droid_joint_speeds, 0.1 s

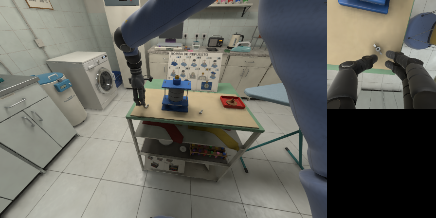R joints 130 -6 -122 92 -57 42 4, 688 202 68, -6 -7 -100, -100 -5 7, 20, tips 0 -22 177, 15 20 178, -15 21 178. Torso joints 457. Base. Camera 141 8 464, 77 8 -63, 11 -99 0

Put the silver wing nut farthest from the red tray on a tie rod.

[-0.12, 0.03, 0.05, 0.00, -0.05, -0.10, 0.33, 0.87, 0.000, 0.000, 0.000, 0.000, 0.000, 0.000, 0.000, 0.000, 0.000, 0.001, 0.000, 0.000, 0.00]
